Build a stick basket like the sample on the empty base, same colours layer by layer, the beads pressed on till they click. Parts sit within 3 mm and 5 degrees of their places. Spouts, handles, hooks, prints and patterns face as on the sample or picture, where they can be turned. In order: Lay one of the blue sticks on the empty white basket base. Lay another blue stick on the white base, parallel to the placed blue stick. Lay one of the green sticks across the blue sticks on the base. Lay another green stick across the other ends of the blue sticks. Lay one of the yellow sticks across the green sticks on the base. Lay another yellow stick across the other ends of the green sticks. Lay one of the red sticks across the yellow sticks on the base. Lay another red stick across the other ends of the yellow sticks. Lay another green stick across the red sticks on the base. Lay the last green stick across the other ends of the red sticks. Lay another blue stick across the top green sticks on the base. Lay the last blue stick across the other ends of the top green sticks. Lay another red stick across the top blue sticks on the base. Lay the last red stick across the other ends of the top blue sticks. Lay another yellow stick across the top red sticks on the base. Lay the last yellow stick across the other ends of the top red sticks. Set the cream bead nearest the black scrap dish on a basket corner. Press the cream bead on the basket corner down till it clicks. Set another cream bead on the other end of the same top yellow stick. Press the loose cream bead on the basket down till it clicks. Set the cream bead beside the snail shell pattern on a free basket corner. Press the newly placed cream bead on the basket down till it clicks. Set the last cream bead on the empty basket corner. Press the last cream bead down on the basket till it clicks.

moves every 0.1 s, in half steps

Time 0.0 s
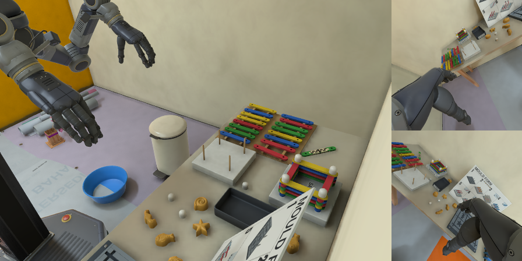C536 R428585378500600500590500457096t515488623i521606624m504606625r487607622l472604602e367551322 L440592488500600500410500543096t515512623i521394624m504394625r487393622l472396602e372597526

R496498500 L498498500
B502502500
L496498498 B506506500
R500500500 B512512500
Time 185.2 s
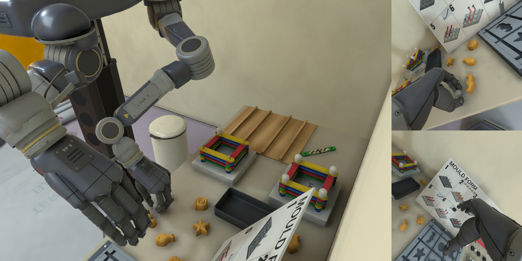C536 R462585320500600500590500457096t515488623i521606624m504606625r487607622l472604602e382580354 L463650376501600500412501548015t515470625i524440625m507439625r490460566l478461559e495571436

Lt500495500i500505500m500505500
Lt500499500i500504500m500501500
Lt500497499i500501499m500501499
L500496502r500500499l501500499
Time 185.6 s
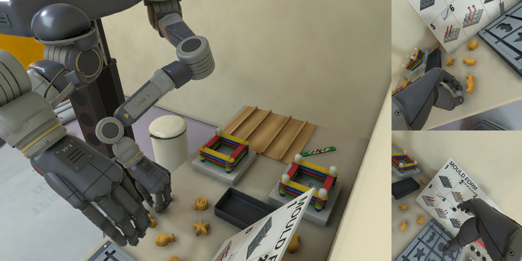C536 R462585320500600500590500457096t515488623i521606624m504606625r487607622l472604602e382580354 L463649376501600500412501548011t515469625i524443626m507441626r490460566l478461559e496571436

L500478504
L502456504
L515436513e531460508
L534426527e551452518
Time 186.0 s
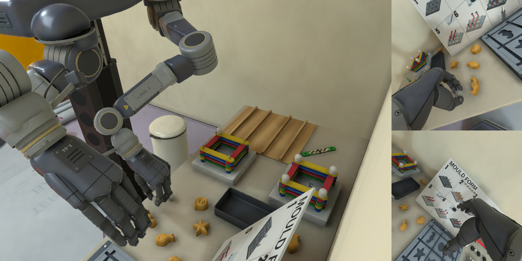C536 R462585320500600500590500457096t515488623i521606624m504606625r487607622l472604602e382580354 L464641377501600500412501548011t515468625i524442625m507441625r490460565l479461558e499567437

L553430538e568456531
L564442547e569462538
L568448552e571462546
L568450552e568466553
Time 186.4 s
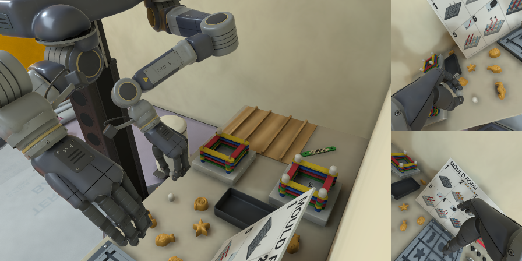C536 R462585320500600500590500457096t515488623i521606624m504606625r487607622l472604602e382581354 L478627386501600500412501548011t515468625i524442625m507441625r490460565l479461558e515557445

L570454552e566468559
L572460554e561468565
L576474554e560472573
L578490558e554484576
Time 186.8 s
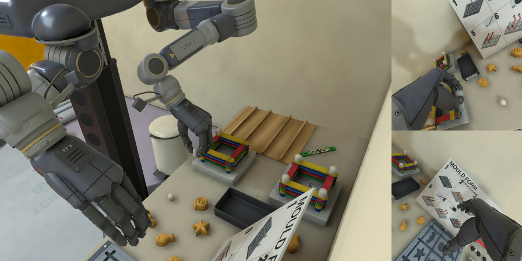C536 R462585320500600500590500457096t515488623i521606624m504606625r487607622l472604602e382581354 L495619397501600500412501548011t515468625i524442625m507441625r490460565l479461558e529551459

L580496558e552486584
L580498558e545490588
L580498558e539490591
L580500558e533488595
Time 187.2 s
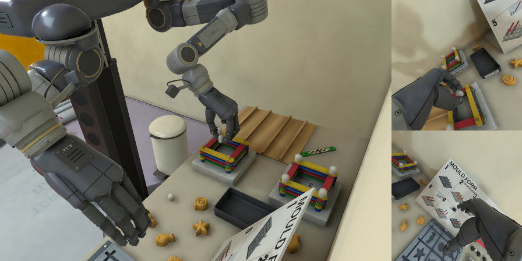C536 R462585320500600500590500457096t515488623i521606624m504606625r487607622l472604602e382581354 L513619409500600500412500548011t515468625i524442625m507441625r490460565l479461558e540548479

L580502556e526488598
L574504554e517494590
L553512540e509500563
L530520524e505506535
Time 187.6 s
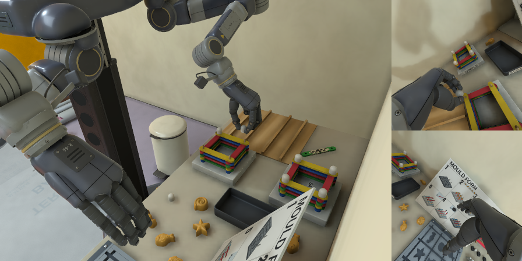C536 R462585320500600500590500457096t515488623i521606624m504606625r487607622l472604602e382581354 L528620420500600500412500548011t515468625i524442625m507441625r490460565l479461558e544546497

L511514511e501506510
hold
L500500502
hold
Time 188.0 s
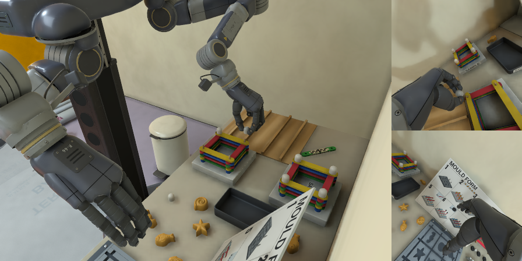C536 R462585320500600500590500457096t515488623i521606624m504606625r487607622l472604602e382581354 L530622421501600500412500548011t515468625i524442625m507441625r490460565l479461558e544547499

L498500502
L494508502
L492516499
L492520499
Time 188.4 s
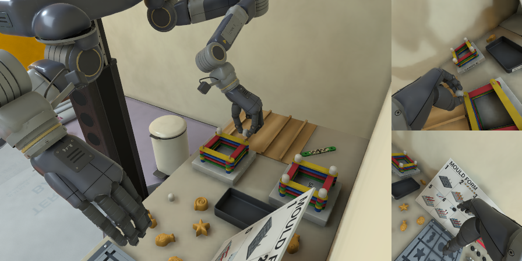C536 R462585320500600500590500457096t515488623i521606624m504606625r487607622l472604602e382581354 L529625420501600500412500548011t515468625i524442625m507441625r490460565l479461558e544549498

L494518500
L498512502
L500508504
L502508504
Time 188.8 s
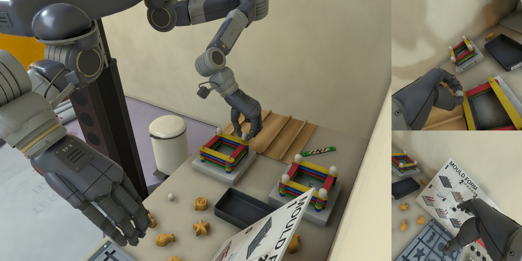C536 R462585320500600500590500457096t515488623i521606624m504606625r487607622l472604602e382581354 L529628420501600500412500548011t515468625i524442625m507441625r490460565l479461558e544551497

L500510502
L500510502
L500510502
hold
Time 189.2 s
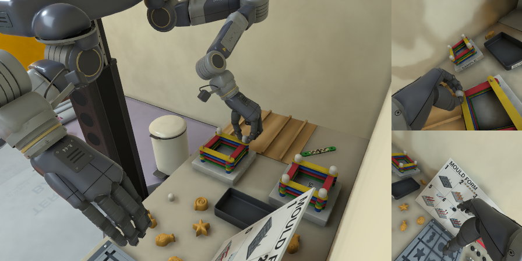C536 R462585320500600500590500457096t515488623i521606624m504606625r487607622l472604602e382581354 L529630420501600500412500548011t515468625i524442625m507441625r490460565l479461558e544553497

hold
hold
Lt500498500m500501500
Lt500501500i500501500m500501500
Lt500502500i500498500m500498500
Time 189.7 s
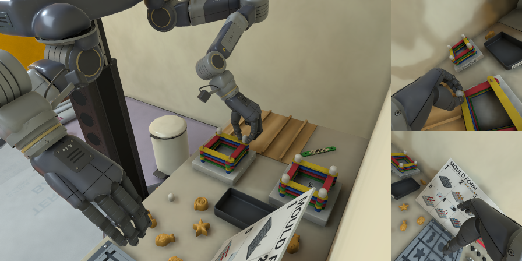C536 R462585320500600500590500457096t515488623i521606624m504606625r487607622l472604602e382581354 L529630420501600500412500548012t515469625i524442625m507441626r490460565l479461558e544553497

Lt500503500i500497500m500497500
Lt500504500i500495500m500495500
Lt500504500i500493500m500494500
Lt500502499r500500501l500500501
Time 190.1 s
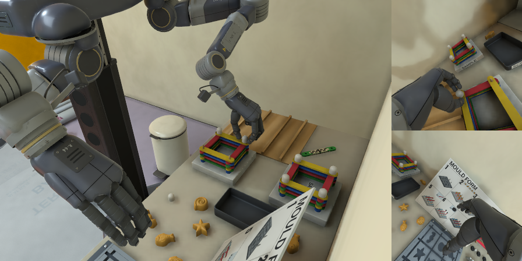C536 R462585320500600500590500457096t515488623i521606624m504606625r487607622l472604602e382581354 L529630420501600500412500548021t515473625i524437625m507436626r490460565l479461558e544553497

hold
hold
hold
L498492504e500486500
L498476504t500499500
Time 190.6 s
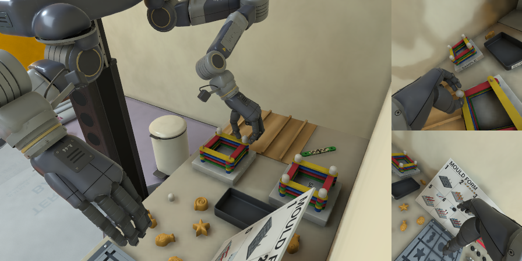C536 R462585320500600500590500457096t515488623i521606624m504606625r487607622l472604602e382581354 L529630421501600500412500548025t515473624i524434625m507434626r490460566l479461559e544552497

L504468498
L514470495500500502500
L521482492
L521500492
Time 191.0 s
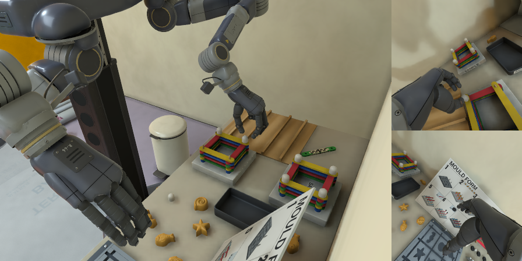C536 R462585320500600500590500457096t515488623i521606624m504606625r487607622l472604602e382581354 L531624419500600500412500548024t515473624i524434625m507434626r490460566l479461559e544549498

L514514495
L506516498
L502514504
L500518506t501500500
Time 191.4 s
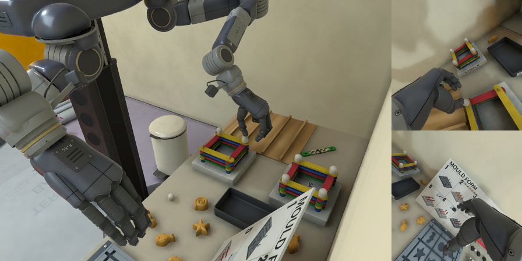C536 R462585320500600500590500457096t515488623i521606624m504606625r487607622l472604602e382581354 L533626418500600500412500548024t514473624i524434625m507434626r490460566l479461559e544550498

L502524506e500508496
L504530506
L504530506t501500501
L501530508
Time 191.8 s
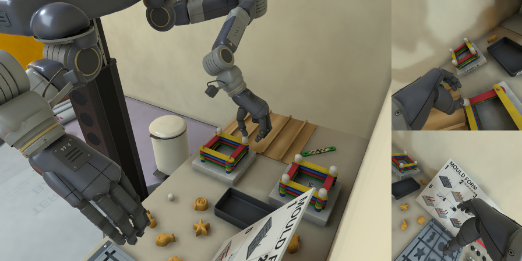C536 R462585320500600500590500457096t515488623i521606624m504606625r487607622l472604602e382581354 L533626418499600500412499548024t514473623i524434625m507434626r490460566l479461559e544550498

Lt502500502
hold
hold
L502510504
L498494504t503501501
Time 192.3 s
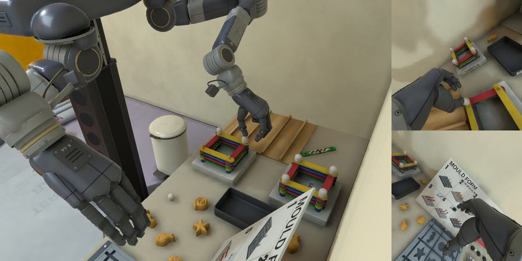C536 R462585320500600500590500457096t515488623i521606624m504606625r487607622l472604602e382581354 L533626418498600501412498548023t515472625i524434625m507434626r490460566l479461559e544550498

L481492511e498492496
L464500519t501500500e500496496
L471518518t499500500e501510492
L485532507t498500499e503520492
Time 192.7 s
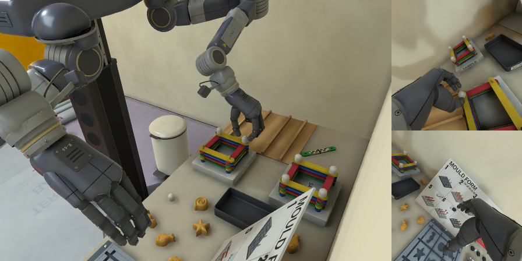C536 R462585320500600500590500457096t515488623i521606624m504606625r487607622l472604602e382580354 L528628421500600500412500548024t516473625i524434625m507434626r490460566l479461559e544550497

L498526502
hold
hold
hold
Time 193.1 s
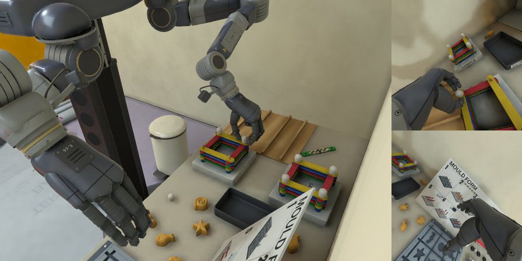C536 R462585320500600500590500457096t515488623i521606624m504606625r487607622l472604602e382580354 L529631420500600500412500548024t515473624i524434625m507434626r490460566l479461559e544552496

Lt500497500i499504500m500505500
Lt500496500i499505500m500506500
Lt500496500m500506500
Lt500496500i500505500m500506499
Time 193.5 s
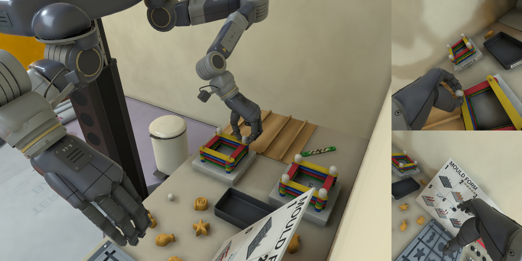C536 R462585320500600500590500457096t515488623i521606624m504606625r487607622l472604602e382580354 L529631420500600500412500548015t515469624i523438625m507439626r490460566l479461559e544552496

Lt500497500i500505500m500503499
Lt500499500i500505500m499500499
Li500501500m499501500
Lm500502500
L498498504t500499500r500500499l500500499
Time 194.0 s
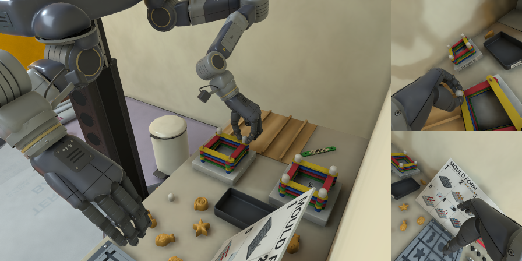C536 R462585320500600500590500457096t515488623i521606624m504606625r487607622l472604602e382581354 L529631420500600500412500548012t515468624i524441626m506440626r490460566l479461559e544552496

L498496504
L498494502
L498492502
L498490502
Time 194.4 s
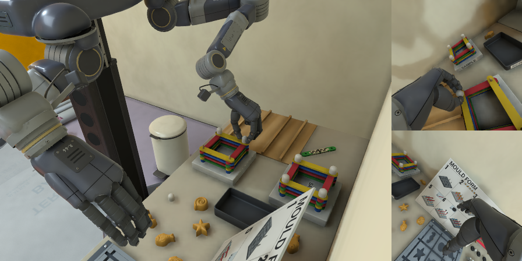C536 R462585320500600500590500457096t515488623i521606624m504606625r487607622l472604602e382581354 L529630420500600500412500548013t515468625i524440626m507440626r490460565l478461558e544552497

hold
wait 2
Li500500499m500501499
Lt500502500i500497500m500498499
Lt500505500i500493500m500494499r500500501l501500501
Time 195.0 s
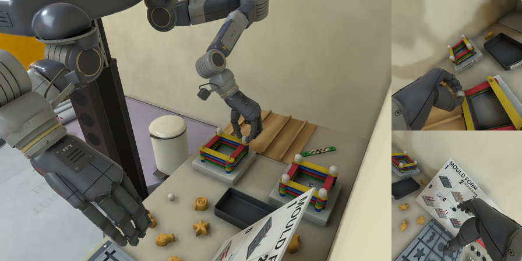C536 R462585320500600500590500457096t515488623i521606624m504606625r487607622l472604602e382581354 L528629420500600500412500548015t515469624i524439625m507439626r490460565l478461558e544552497

Lt500506500i500493500m500493499
Lt500504500
hold
hold
hold
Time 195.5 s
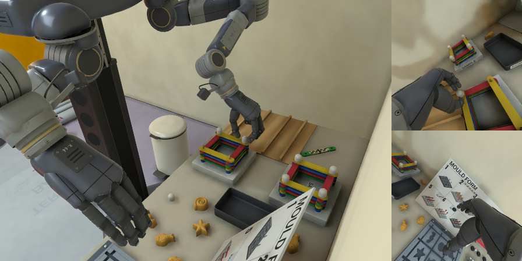C536 R462585320500600500590500457096t515488623i521606624m504606625r487607622l472604602e382581354 L528629420500600500412500548026t515474624i524433625m507433625r490460566l479461559e544552497

L500490502
L498472502
L484460495500502500500e497476492
L464456479500508500500e494474473
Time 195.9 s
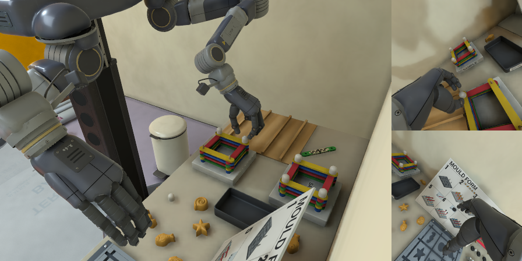C536 R462585320500600500590500457096t515488623i521606624m504606625r487607622l472604602e382581354 L527624420500600500413500548026t515474624i524433625m507433625r490460566l479461559e544549497

L445468464500520500500e495484463
L433486457500534500500e493494459
L428496452498548500500e493502463
L428500452498558500500e494504471
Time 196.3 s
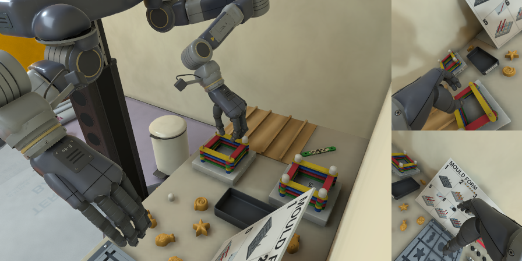C536 R462585320500600500590500457096t515488623i521606624m504606625r487607622l472604602e382581354 L513620410500600500427500568026t515474624i524433625m507433625r490460566l479461559e542547488

L427502454500562500500e494504471
L425502454500566500500e494502473
L425504454498570500500e492504473
L427508454498570500500e489506467
